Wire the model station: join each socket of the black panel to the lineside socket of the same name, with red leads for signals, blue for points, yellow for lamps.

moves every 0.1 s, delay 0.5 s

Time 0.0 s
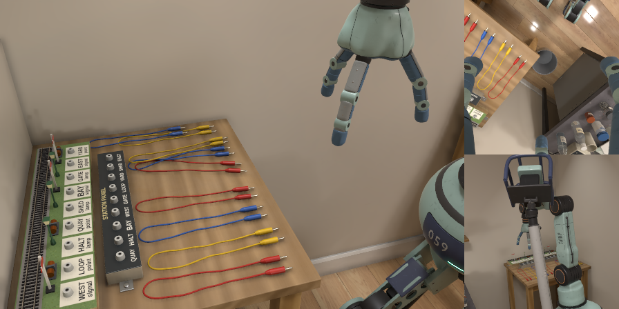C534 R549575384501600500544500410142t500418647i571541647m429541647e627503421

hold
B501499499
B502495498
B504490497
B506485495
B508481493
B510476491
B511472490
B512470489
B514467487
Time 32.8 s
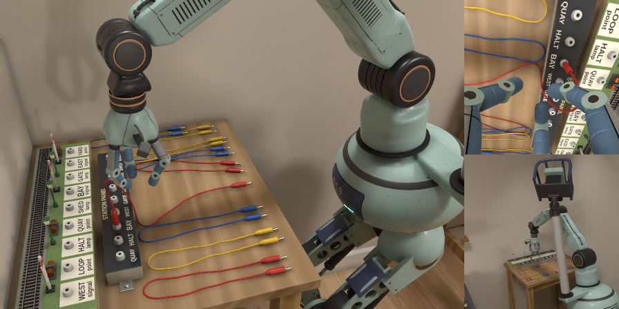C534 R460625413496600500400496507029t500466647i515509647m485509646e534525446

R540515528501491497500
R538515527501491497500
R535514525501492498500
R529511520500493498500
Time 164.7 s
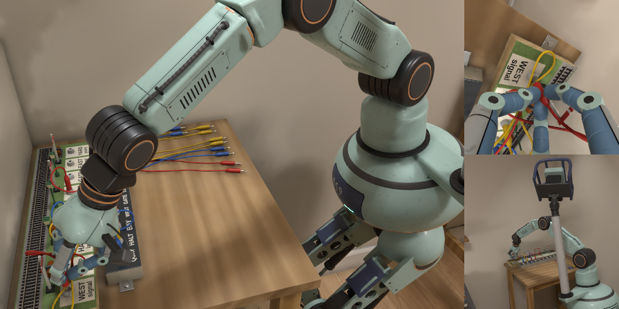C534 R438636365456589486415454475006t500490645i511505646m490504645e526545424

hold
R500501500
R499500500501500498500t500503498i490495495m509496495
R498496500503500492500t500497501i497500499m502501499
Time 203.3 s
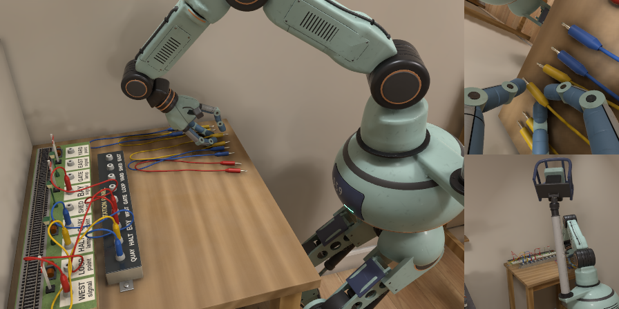C534 R490652496569571517431571482021t500472647i512505645m487505644e510549475

Rt500506500
Rt500506500
Rt500506500
Rt500502499i501502501m499503502
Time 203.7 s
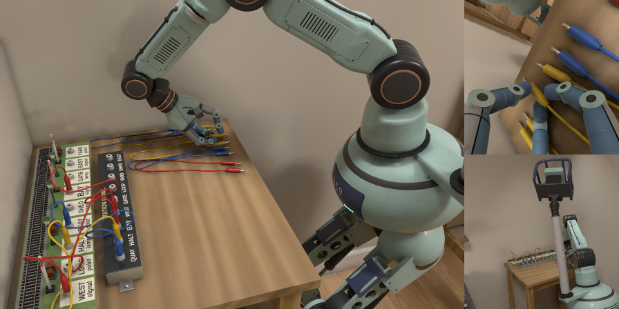C534 R490652496569571517431571482016t500479647i512505645m487505644e509549475

Rt500505497i495499498m504500499
Rt500507495i490496495m509497496
Rt500509495i487496493m511496494
Ri488496494m511497495
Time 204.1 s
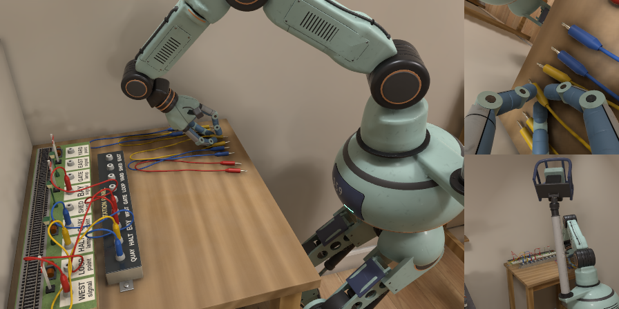C534 R490652496569571517431571482012t500485647i512505645m487505644e509549475

R501501500500500503500m511497495
R502500500499500506500
R503499501497500509500i488497495m512498495
R503498501497500512500t500506497
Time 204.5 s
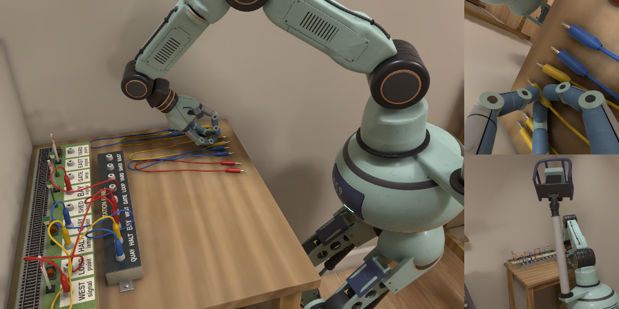C534 R490652496569571517431571482007t500489645i511504644m488504644e509549475

R504497501497500514500
R505495502496500515500t500505498i487496493m512496493
R505493502496501516500
R506492502496500516500
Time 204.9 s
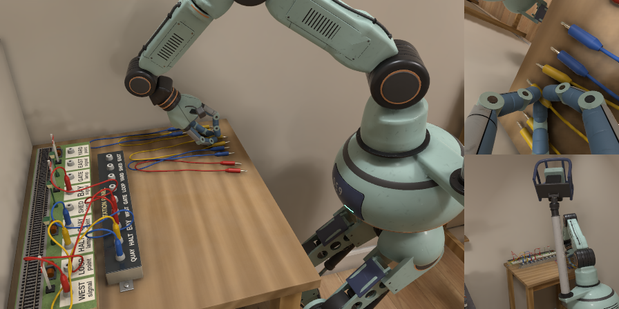C534 R490652496564575516427566481007t500490645i511504644m489505644e511547475

R506489502496500517500t500504499
R505487501496500518500m513496494
R504486501496500518500t500503499i486496493
R503486501496500517500m513497493
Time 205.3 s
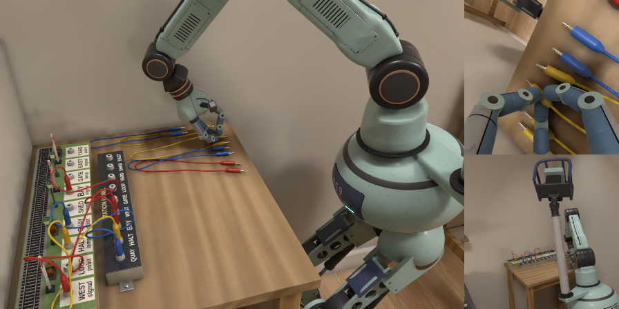C534 R491651496547588511415548478006t500490644i511505645m489506644e519536475

R502490501497500512500
Ri486497492m514497492
Rt500502499m514497493
hold
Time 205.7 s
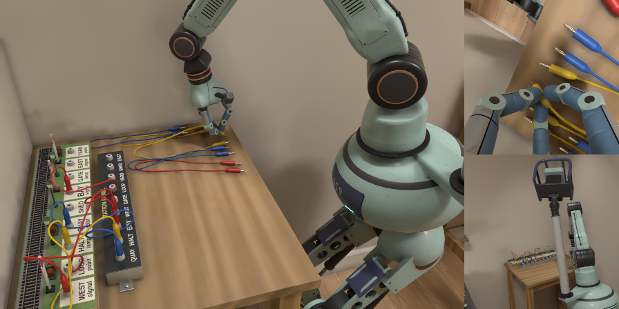C534 R493647497522597505406523476006t500491645i511505645m489505644e533523475

Rm513498493
R499499498m514498493
R493497488499502503500
R486494476498505507500i486498493
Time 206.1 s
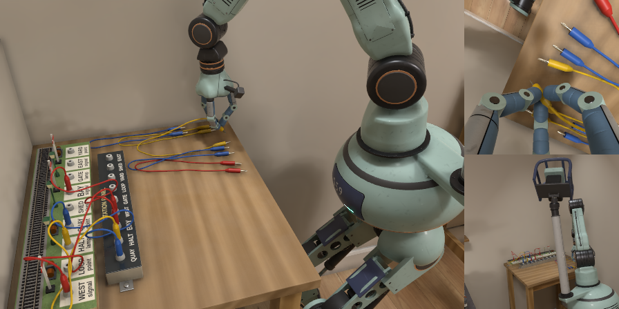C534 R493643497508600502403508476006t500491645i510505645m489505644e542516475

R481491466498506510500
R476489460497507512500t500501500
R475489458497507512500
R475489458497507512500
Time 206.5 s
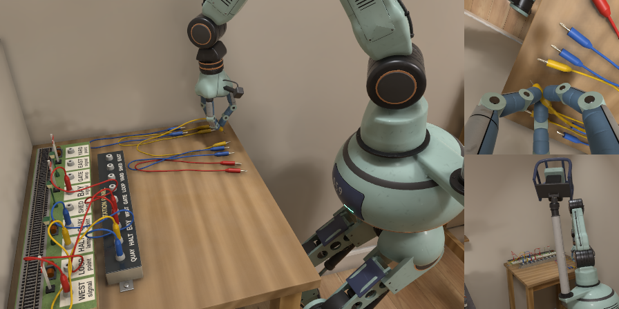C534 R493643496508600502403508476006t500491645i510505645m489506644e542516475

R475488457497508513500t500501499
R475489457498508513500i485498492
R475489457498507513500
R474489456499507513500
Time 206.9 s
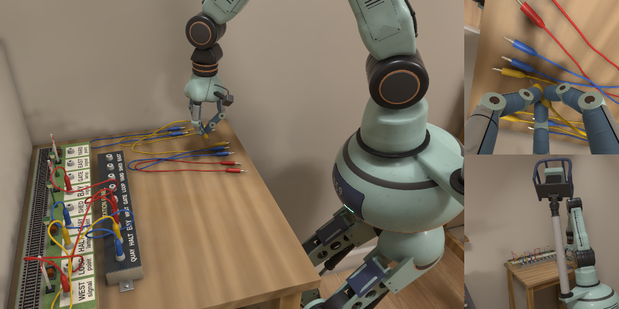C534 R483639481493600498401493485006t500491645i510505645m489506644e546514470

R474490458499508513500
R472491459499508513500
R468493461500507513500
R464494464500507513500
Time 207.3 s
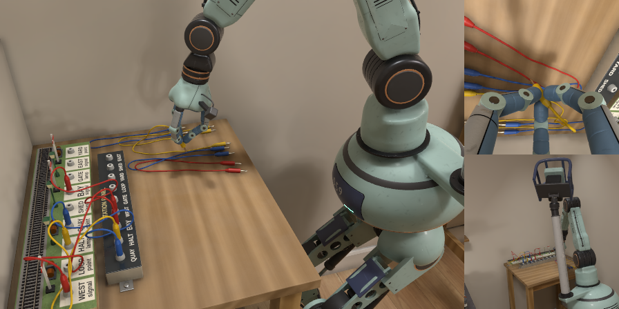C534 R472634462474597498403474497006t500491645i510505645m489506644e549512464

R461497469499506510500
R462500473499503506500
R475504474
R491507475
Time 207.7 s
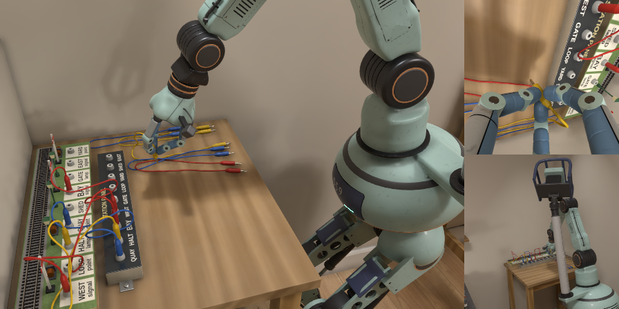C534 R460630444456590501410456508006t500491645i510505645m489506644e549513459

R500510482
R502513490
R501509496
hold
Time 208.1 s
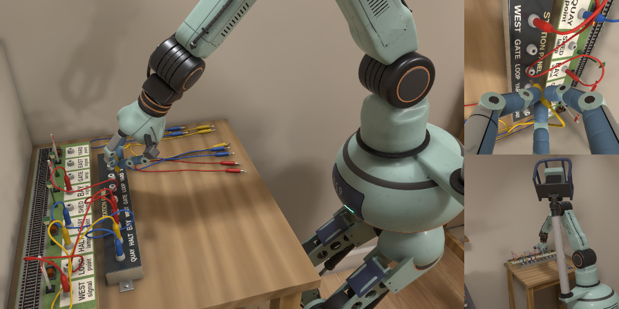C534 R443629430446584504417446514006t500491645i510505645m489506644e540519452

hold
hold
R501504501501500502500
R502507500502500503500
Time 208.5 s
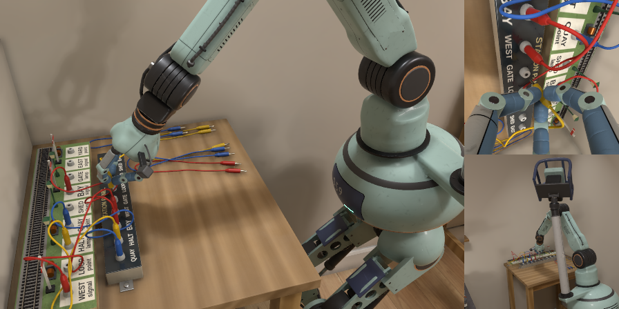C534 R443634423446584504417446514006t500491645i510505645m489506644e536523448

R501506499
R500504499
R499503500
R499502501
R499502502
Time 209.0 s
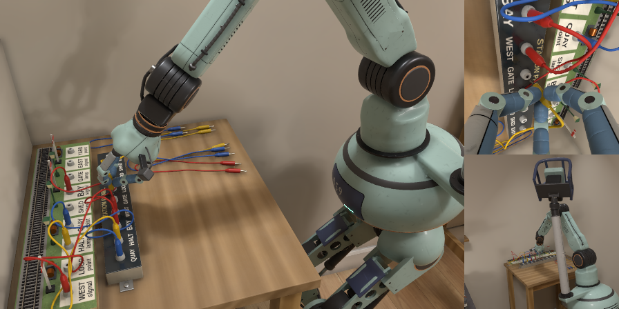C534 R443634423445583504418445514006t500491645i510505645m489506644e536524447

R499502502
R499502500
R500503499
hold
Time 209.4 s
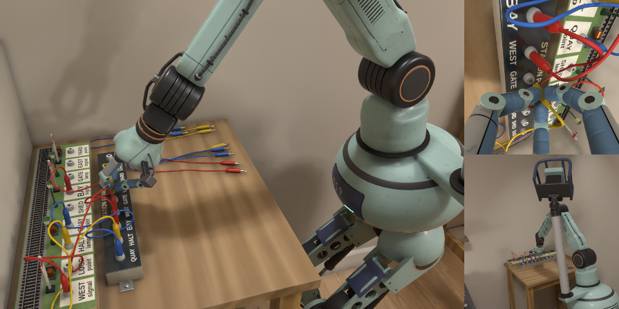C534 R443637422443582505419443513006t500491645i510505645m489506644e535525446

hold
hold
R500504500
R500506500
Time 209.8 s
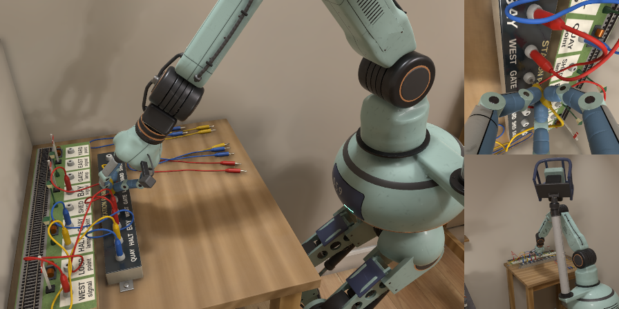C534 R443637423443582505419443513006t500491645i510506644m489506644e534525446

R500507500
R500506500
hold
R500504500
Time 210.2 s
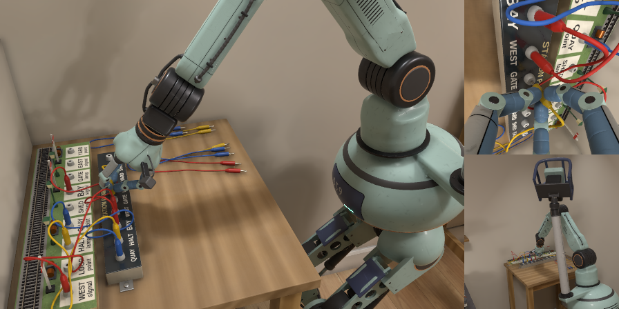C534 R443638423443582505419443513006t500491645i510506644m489506644e534525446

hold
hold
Ri493498497m507498497
R499503501501501499500i499500500m501500500
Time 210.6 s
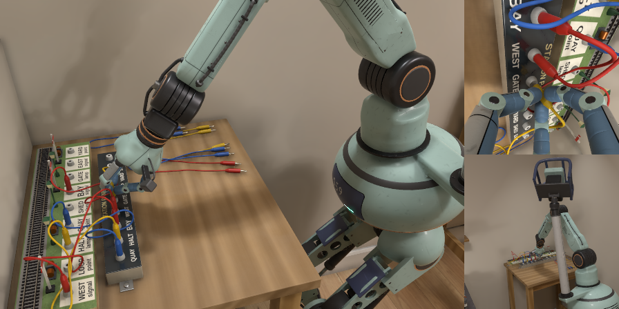C534 R443639423443582505419443513006t500492644i510506644m489507644e533526446

R497501502500501494500t500498500i501501500m499501500
R496498502499500489500
R496495502498500486500t500499500
R496494501498500484500
R496494500498499482500i498500499m502499500
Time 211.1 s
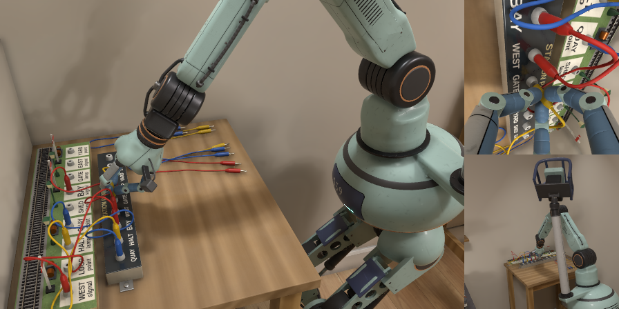C534 R443639423443582505419443513006t500492644i510507644m489507644e533526446

R496493500497499481500
R496493500497500481500t500502499i497499499
R496493500497500481500i498499499m501499500
R497495500498499485500t500503499i499499500
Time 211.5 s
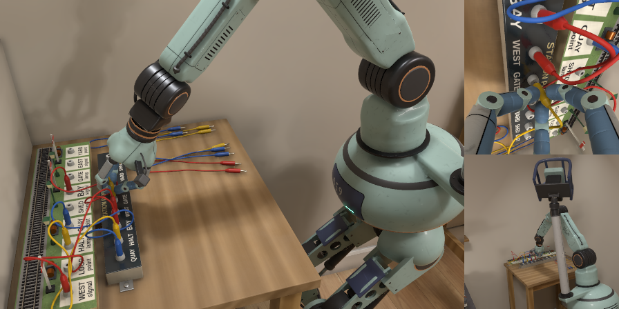C534 R443639423455589505412455514011t500489645i513507645m488507644e532527447

R499497500499499492500i499499500
R500499500
R500500500
hold
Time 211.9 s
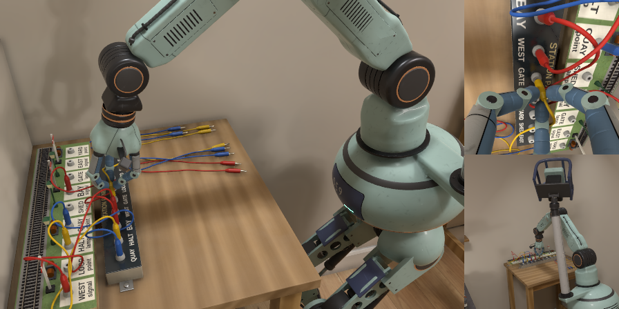C534 R442636423481598502403481514009t500489645i512508645m489507644e525533447

Rt500496502i500499502m500500502
R500501500t500495502
Rt500496502m501499502
Rt500502499i497498498m503498498
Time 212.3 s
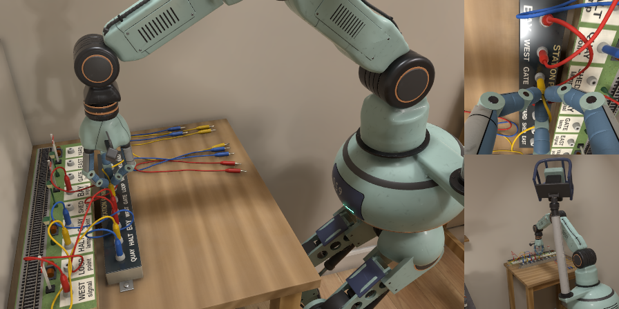C534 R442635423495600500401495514006t500491644i510507644m490506644e521538448

R500502500t500520489i477487482m524486482
R500504500t500503499i496498498m504497498
R500506500t500513493i482489488m518489488
R500509500t500523484i470483474m530483474
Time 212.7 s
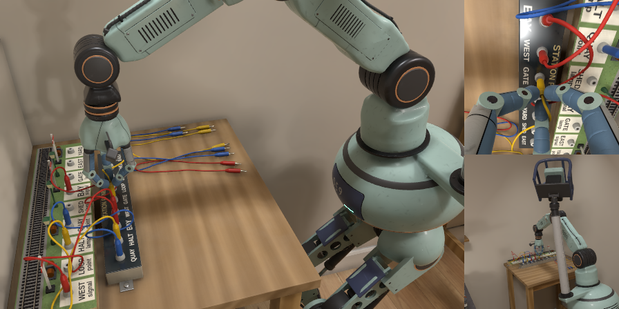C534 R441635423495600500401495514008t500489645i510506646m489506646e520538447

R500511500t500532474i462478458m538478458
R500513500t500534470i460477452m539477451
R500512500t500533471m539478452
R500515500t500533472
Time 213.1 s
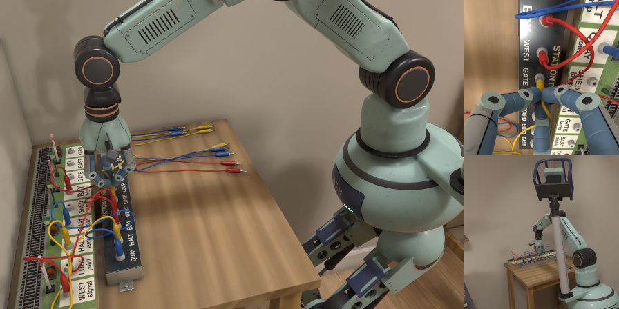C534 R441635423495600500401495514002t500490645i508505644m493504644e520538447

R500517500
Ri460477453
hold
hold
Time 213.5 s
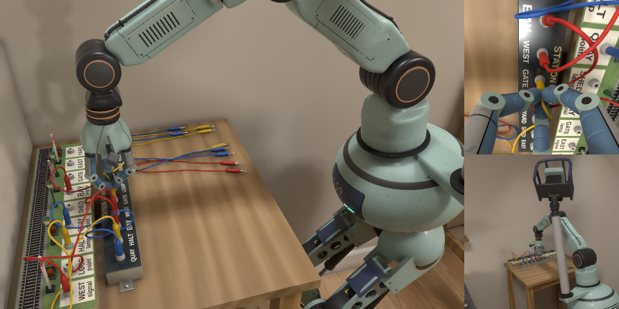C534 R442637423494600500401494514000t500492643i508504644m494503644e520539447

R499510500t500531475i461478456m537478456
R499503501t500520487i471484476m527484476
R499497500t500502499i493496496m505497496
R499491500t500493503i505504502m493504502
R500491500t500492503i506505503m491505503
Rt500493503i507505503m490506504
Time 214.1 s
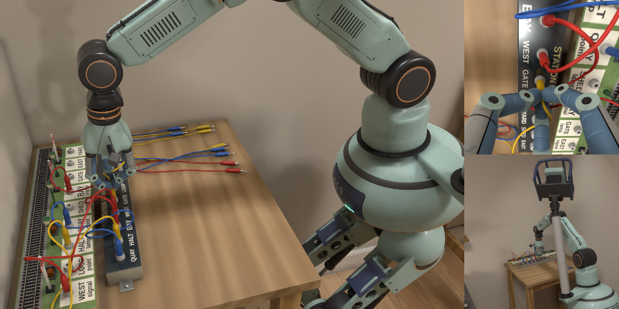C534 R442637423493600500401494514000t500492643i508504644m495504644e520538447

Rt500497501m495503502
Ri501500500m499501500
R500500500t500501500
Rt500482500i501500500m499500500
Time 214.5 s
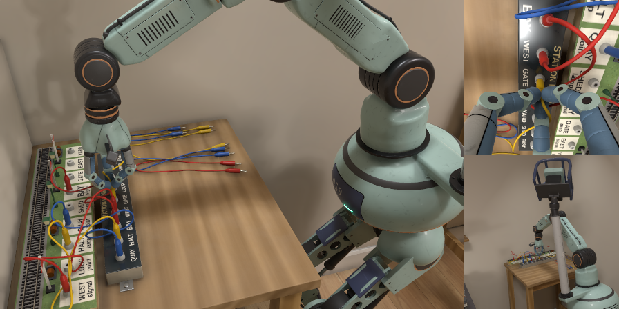C534 R441636423495600500401495514001t500490644i508504644m494504644e520538447

hold
hold
hold
hold
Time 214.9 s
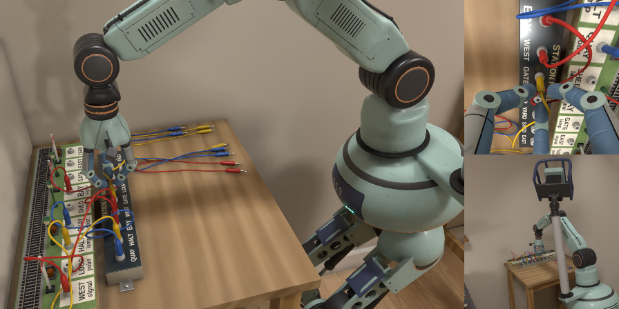C534 R441634423495600500401495514017t500484647i514508647m486508647e521538448

hold
hold
hold
hold
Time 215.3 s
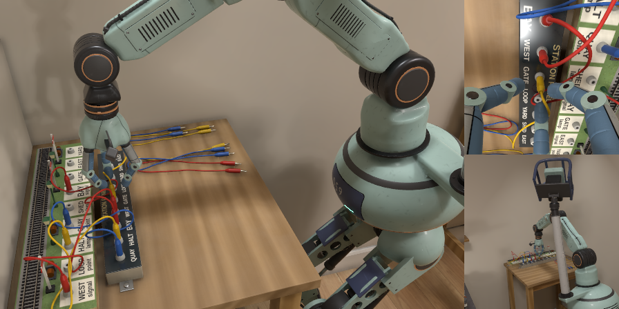C534 R442634423495600500401495514027t500469647i515508647m485508647e521538448

hold
R500486503
R502473508
R514476520500497499500
R527489531500494499500
R532498537500491499500
R533503538500489498500
R532507538500488497500
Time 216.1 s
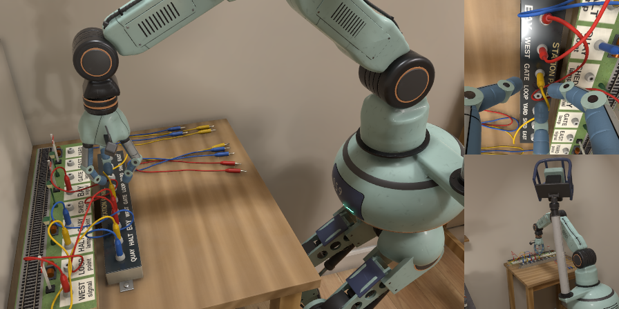C534 R441630424495600500401495514029t500466647i515508647m485508647e521537448

R531510539501488498500
R530511538501488498500
R531512538501488498500
R531513538501488498500
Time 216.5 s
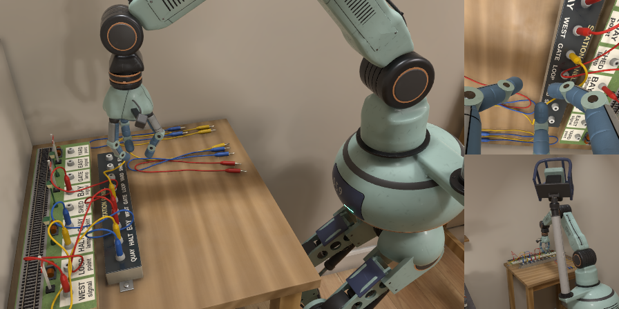C534 R453626438496600499400496503029t500466647i515508647m485508647e530526454

R531513539501488497500
R531513539501488497500
R531513538501488498500
R530513536501489498500
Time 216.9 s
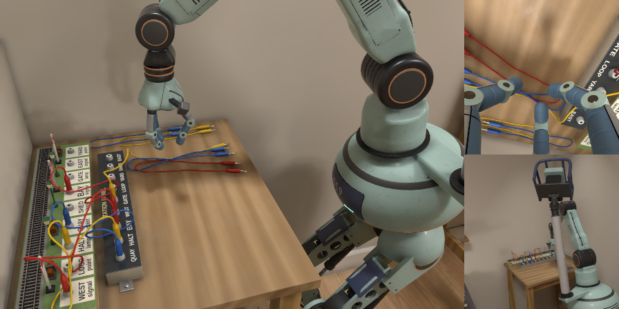C534 R467630455499600499401499485029t500466647i515508647m485508647e538519461

R527512533502489498500
R522510528502491499500
R517507521501494499500
R509503511501497499500
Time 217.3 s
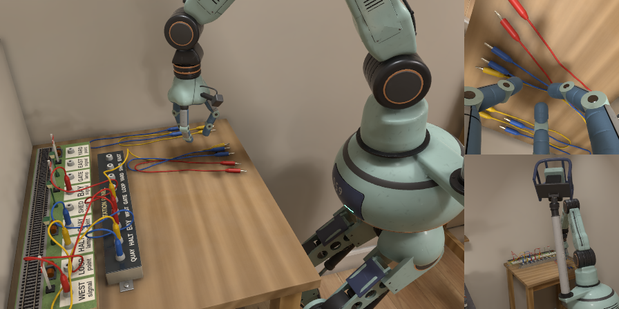C534 R480636472502600500406502467029t500466647i515508647m485508647e543516466

R503501504
hold
hold
Ri497498500m503499500
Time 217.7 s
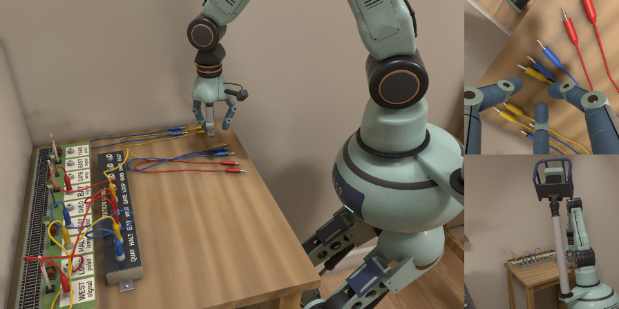C534 R490641485503600501411503454029t500466647i515508647m485508647e545514470

hold
hold
Rm502499500
hold
hold
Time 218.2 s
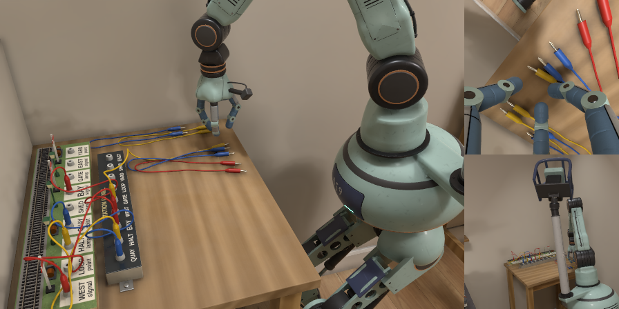C534 R493641488504600502413504452029t500466647i515508647m485508647e546514471

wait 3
R501506499502500495500
R502512499505501490500
R502514498506501489500
R502513498505501490500
R503513498503501493500
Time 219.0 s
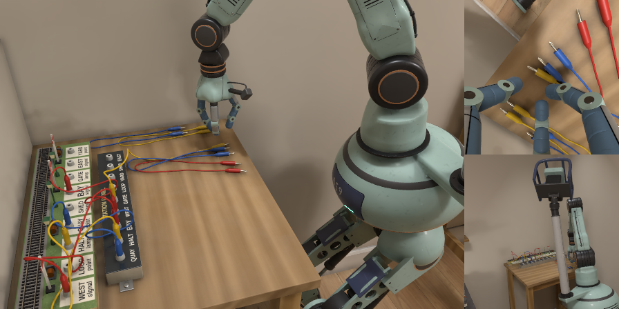C534 R493641488504600502412504452025t500466647i512507647m488507647e546514471

R504513499
R503511500
R502509500
R501508500i503503502
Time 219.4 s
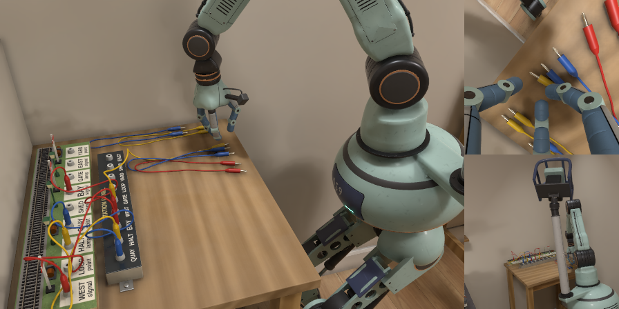C534 R494645487516598508413517453025t500466647i512507647m488507647e539518470

R501507501i508506504
R501506504i511510506
R502505508i510511506m502502499
R502504512i510513505m502502499
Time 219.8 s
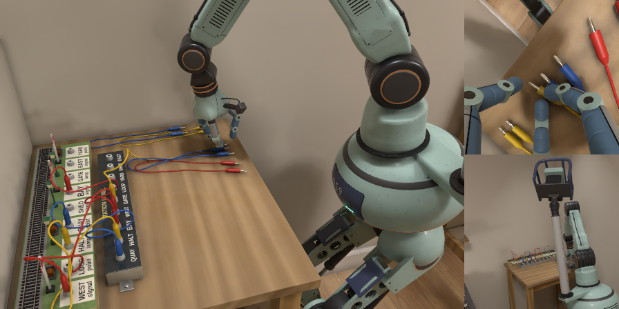C534 R495650487522597510414524455023t500466647i510505645m488507647e534521470

R502504515i509513505
R502505518i504507503m499500500
R502506518m499499501
R502506516
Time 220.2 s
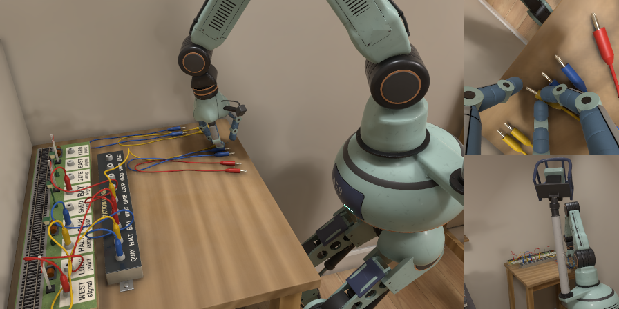C534 R495652488521597510414524455022t500466647i508503644m488506647e533522471

R502506513502500499500
R501503509m500499500
R500499505502500501500i500502501
R497489501499500505500
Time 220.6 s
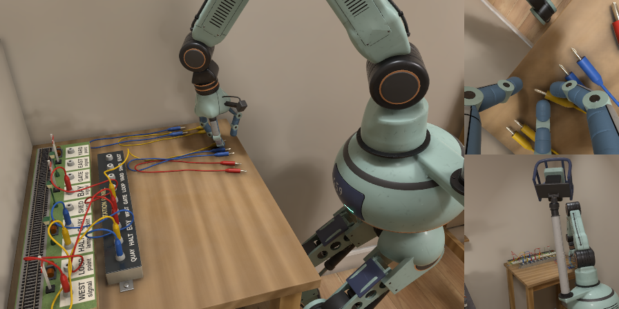C534 R496651493521597509414523454030t500466647i518511648m490508646e533522473

R494480498497500509500i499501500
R493476497495500511500
R495480497494500511500
R497488499497500507500
